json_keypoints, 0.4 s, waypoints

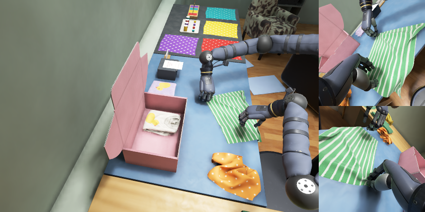R 584 -150 816, 0 0 -100, -26 97 0, 0, tips 14 38 125, 21 52 126, 6 48 126, -12 47 122, -28 49 110. L 393 18 864, -2 1 -100, -94 33 3, 34, tips 15 -22 124, 21 -70 126, 4 -71 126, -12 -71 122, -27 -73 109. Base. Camera 688 649 1588, 14 -66 -73, -98 -19 -1
{"right": {"points": [583.8, -150.1, 936.1, 586.6, -159.2, 816.1, 581.4, -139.9, 816.1], "thumb": [14.1, 38.3, 124.8], "index": [20.8, 51.7, 126.0], "middle": [5.8, 48.2, 125.8], "ring": [-12.5, 46.8, 121.8], "little": [-27.9, 49.0, 109.6]}, "left": {"points": [396.3, 17.0, 984.1, 367.8, 26.9, 864.9, 418.7, 9.0, 863.5], "thumb": [15.1, -21.7, 124.2], "index": [21.0, -70.3, 125.5], "middle": [4.0, -71.1, 125.7], "ring": [-12.3, -70.8, 121.6], "little": [-27.5, -73.3, 109.4]}, "base": [0.0, 0.0, 0.000]}

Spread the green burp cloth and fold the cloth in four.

{"right": {"points": [583.8, -150.9, 931.4, 586.1, -160.4, 811.4, 580.9, -141.1, 811.4], "thumb": [20.3, 78.9, 102.3], "index": [18.9, 29.2, 114.9], "middle": [4.8, 36.0, 119.0], "little": [-27.8, 48.9, 109.6]}, "left": {"points": [419.4, 39.8, 989.3, 395.0, 52.7, 869.6, 440.2, 26.3, 869.0], "thumb": [15.1, -23.6, 124.5], "index": [21.0, -70.0, 125.4], "middle": [3.9, -69.4, 125.2], "ring": [-12.4, -70.5, 121.6], "little": [-27.5, -74.0, 109.4]}, "base": [-0.1, 0.0, 0.000]}
